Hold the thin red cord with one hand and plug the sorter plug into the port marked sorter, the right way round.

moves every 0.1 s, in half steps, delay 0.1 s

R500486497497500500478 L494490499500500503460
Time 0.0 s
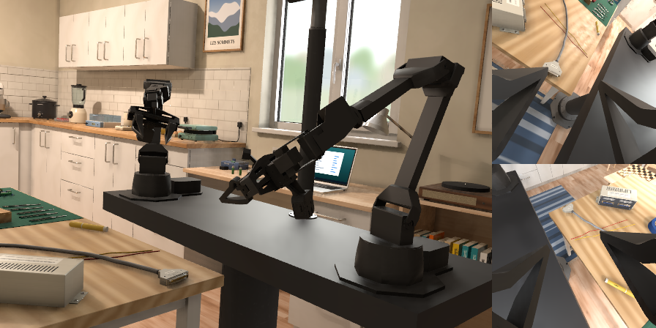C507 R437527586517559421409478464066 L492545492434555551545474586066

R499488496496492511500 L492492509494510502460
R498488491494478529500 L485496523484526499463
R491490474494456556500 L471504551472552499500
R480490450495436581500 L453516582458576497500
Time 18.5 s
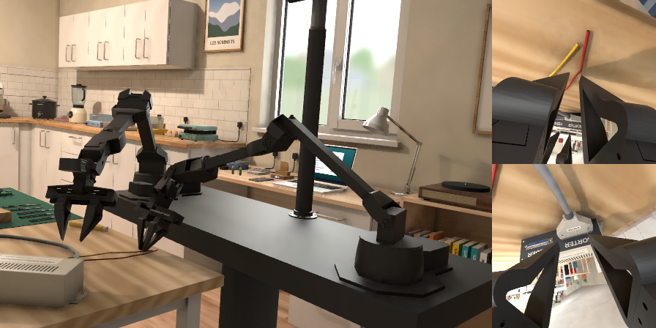C507 R412573499496579439600501495038 L440592539469586460576497435014

R510406513 L531346519504504509500
L544358510
R507444500 L546376501505502506500
L540396497504500509500
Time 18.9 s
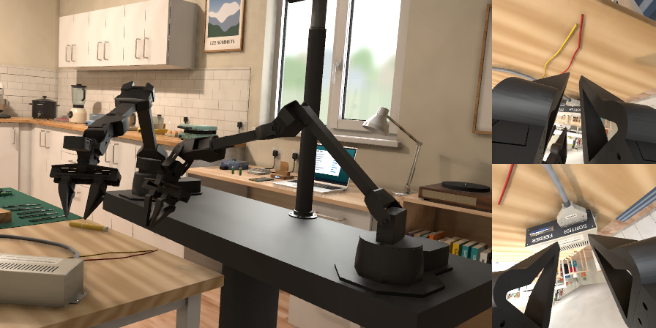C507 R412564502496579438600501495038 L444576540467586461575499434014

L526422498
hold
hold
hold
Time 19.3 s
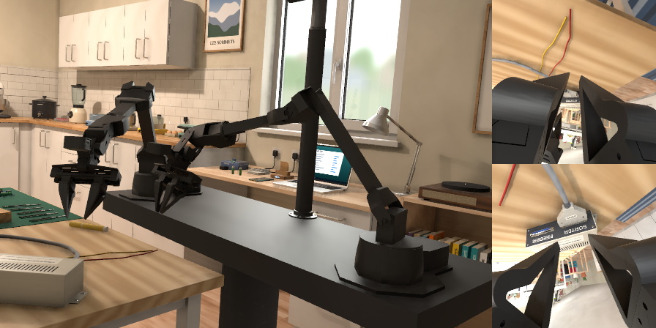C507 R412564502496579439600501495038 L449567539467586461576500434014

hold
hold
hold
hold
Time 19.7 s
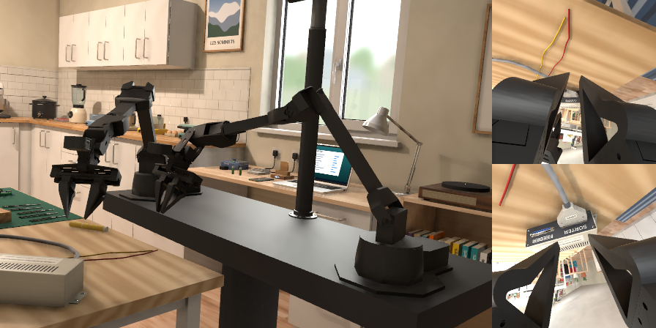C507 R412564502496579439600501495038 L449567539467586461576499434014

hold
hold
L498458507
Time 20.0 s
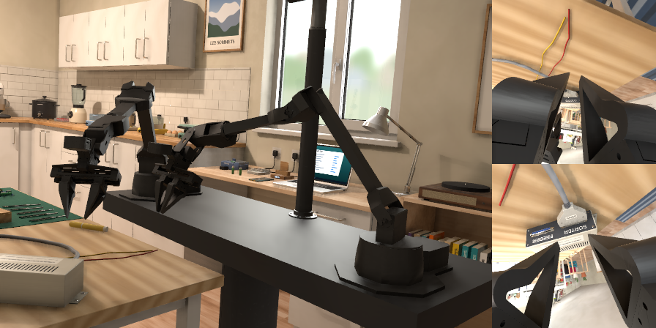C507 R412564502496579439600501495038 L449567539467586461576499434014

done
